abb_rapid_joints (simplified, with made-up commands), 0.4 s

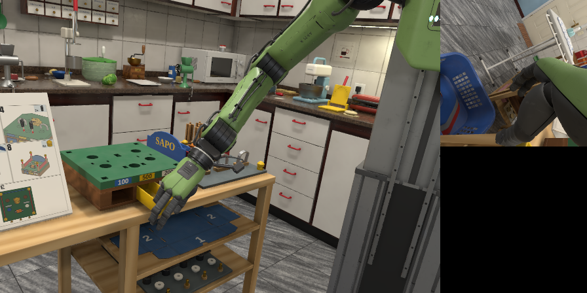R joints -37 46 98 -23 24, 301 -446 834, 8 -36 -93, 99 16 3, 69, tips 15 5 124, 24 88 126, 6 88 126, -10 40 66. Torso joints 848. Base. Camera 859 24 1225, -81 -51 -28, -56 82 12
MoveAbsJ [-36.7,45.8,97.8,-23.3,24.0], v10, fine, tool0;
g_MoveTo 68.5;
Set_thumb [15.3,4.8,124.4];
Set_index [24.2,88.3,125.6];
Set_middle [6.0,88.3,125.8];
Set_ring [-9.9,40.4,65.6];
Set_torso [847.6];
Set_base [0.0,0.0,0.0];

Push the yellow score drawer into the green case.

MoveAbsJ [-38.3,50.8,90.8,-14.4,29.1], v150, fine, tool0;
g_MoveTo 68.1;
Set_thumb [15.4,5.1,124.5];
Set_index [24.2,89.0,125.5];
Set_middle [6.0,88.1,125.8];
Set_ring [-9.9,40.4,65.7];
